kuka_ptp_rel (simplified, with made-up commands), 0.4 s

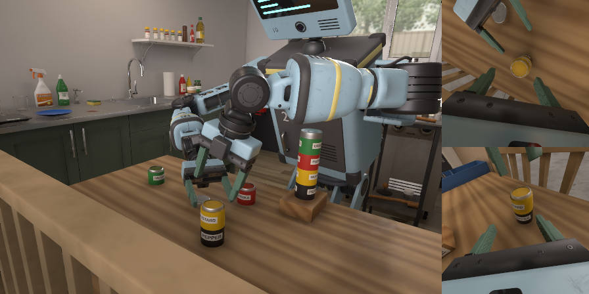R joints 94 29 -90 92 -100 14 -10, 579 45 914, 37 84 -39, 92 -40 2, 84. L joints 121 25 -97 68 -71 74 -123, 631 114 996, 7 -32 -95, -26 91 -33, 82. Torso joints 427. Base. Camera 1002 526 1236, -65 -70 -28, -74 68 2

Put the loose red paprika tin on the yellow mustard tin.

R: PTP_REL {A1 -8.68, A2 7.12, A3 12.08, A4 20.83, A5 -25.73, A6 20.20, A7 23.74}
L: PTP_REL {A1 -6.13, A2 11.49, A3 4.54, A4 8.40, A5 6.81, A6 -12.82, A7 20.23}
L: GRIP(85.0)
